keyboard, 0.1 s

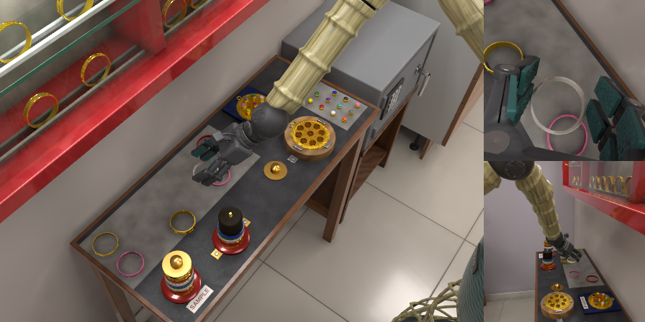R -96 1096 796, -70 71 -6, -9 -1 100, 66. Base. Camera 1193, 0 80 60, 100 0 0

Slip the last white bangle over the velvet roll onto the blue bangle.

> d9 r11 s20 e1 x4
